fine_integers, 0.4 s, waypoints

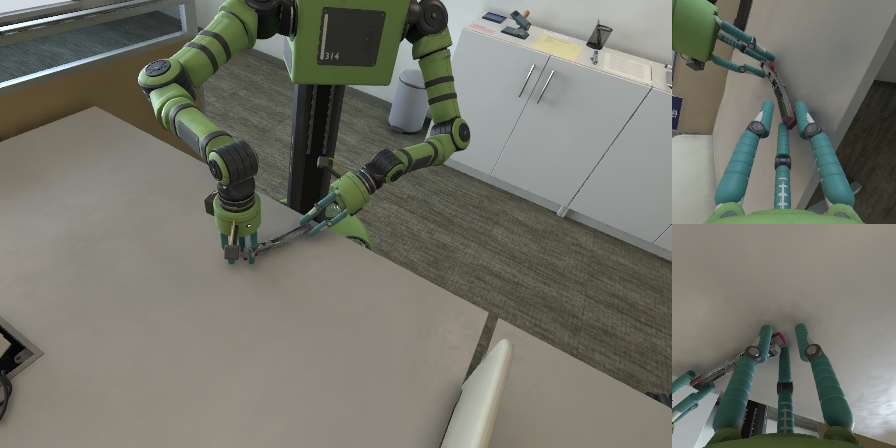R 532 -298 17, 0 2 -100, 38 -93 -2, 32. L 473 -149 30, 34 -85 -41, -88 -13 -46, 29. Camera 1090 -323 647, -68 26 -69, 24 96 13
53239,-29837,1657,-30584,-6022,3,3220,47287,-14852,3013,15517,-17947,14550,2917

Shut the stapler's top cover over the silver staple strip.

53231,-29854,1221,-30594,-6022,-29,3219,47296,-14902,3058,15513,-17942,14563,2918
